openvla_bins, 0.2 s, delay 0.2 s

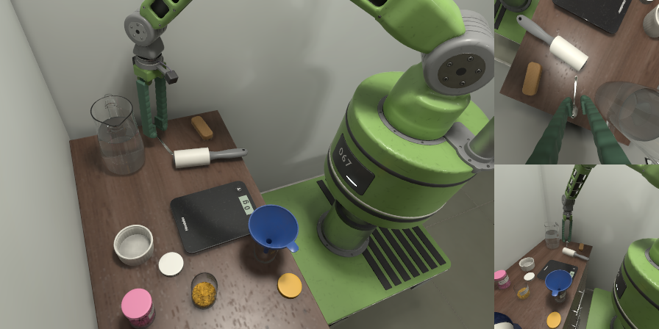R -275 -113 1045, -13 67 74, -55 57 -61, 22. Camera 836, 11 -62 -78

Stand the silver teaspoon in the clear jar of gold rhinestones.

129 130 128 128 136 132 46
